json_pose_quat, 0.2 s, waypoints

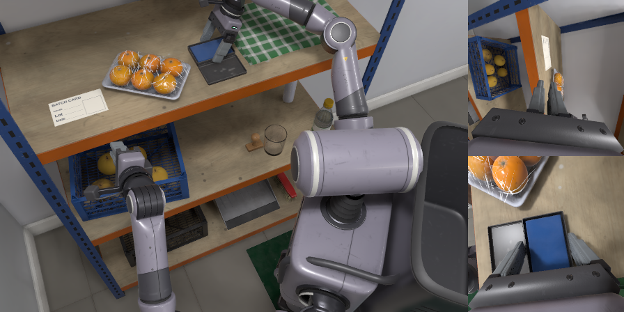R 527 -420 565, 34 33 -88, 69 -72 -1, 85. L 585 41 622, 70 -62 -34, 2 -46 89, 12. Camera 168 495 1428, 16 -54 -82, -95 -32 3
{"right": {"position": [0.527, -0.420, 0.565], "rotation": [0.094, -0.900, -0.361, -0.224], "gripper": 0.085}, "left": {"position": [0.585, 0.041, 0.622], "rotation": [0.478, 0.792, 0.208, 0.318], "gripper": 0.012}}

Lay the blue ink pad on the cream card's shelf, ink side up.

{"right": {"position": [0.528, -0.421, 0.559], "gripper": 0.094}, "left": {"position": [0.586, 0.041, 0.622]}}
